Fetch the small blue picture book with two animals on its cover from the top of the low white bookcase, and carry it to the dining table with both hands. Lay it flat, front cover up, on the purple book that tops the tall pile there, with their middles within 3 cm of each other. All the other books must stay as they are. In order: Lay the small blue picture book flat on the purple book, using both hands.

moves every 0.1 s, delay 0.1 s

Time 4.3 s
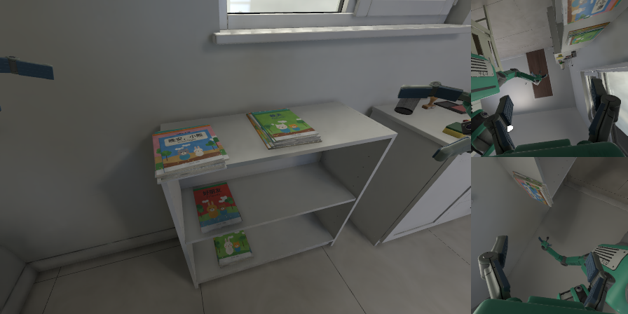C538 R575537324407532517496536407116e662558248 L429522323590538521477500597116e358491229

R459522509514500495463 L519525531503501515460
R455523508515500495500 L521526532504501516460
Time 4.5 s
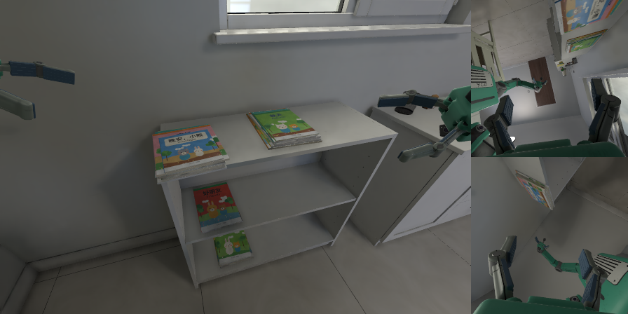C538 R568542326408533519497544410086e662556249 L432527329586546520479496598115e362487235

R455523507515501495488 L520525532504501516460
R455523507515501496500 L520524533504501516463
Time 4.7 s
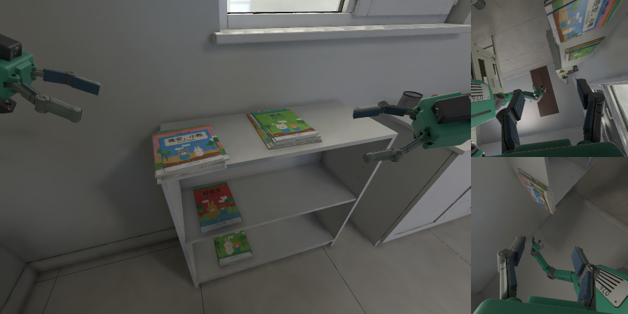C538 R558547328409535523499553415074e662551253 L437533335581555521481491598076e368484242

R455523507514501496486 L520524533504501515460
R455523508514501495500 L520525533504501515460
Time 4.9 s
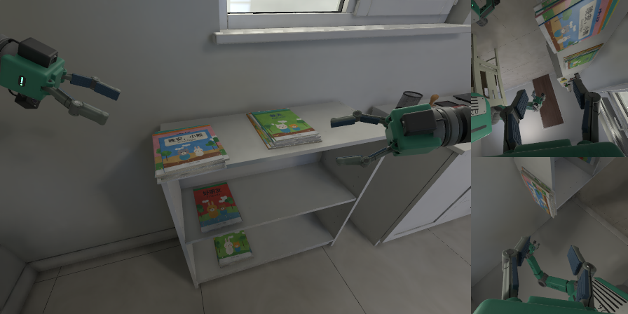C538 R549552329410535527500561421062e661546258 L441538342575563521483487598073e375481250

R456522507514501495486 L519524531503500515460
R465516504511500497500e481459538 L514517524503500512474
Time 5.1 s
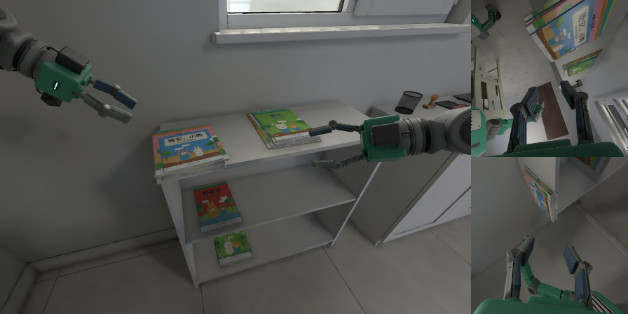C538 R540557331412535530502568427048e659537266 L446543349568570522486483598036e383480257

R477510502507500498500e484467527 L509511515502500508500
R484506501506500498500 L505507510502500505500
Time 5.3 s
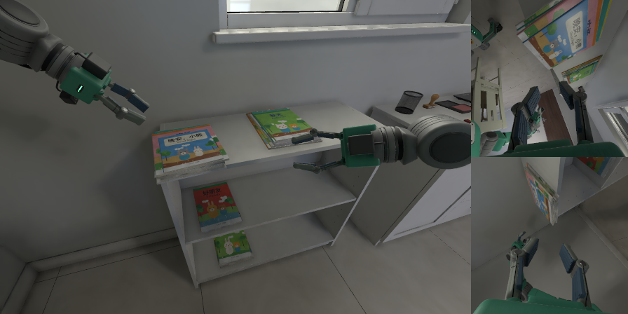C538 R533561333412535533504574433040e654526275 L449547354561575523488480597027e392480264

R484506499505500498500 L505506509502500505500
R483507500505500498500 L506507510502500505500
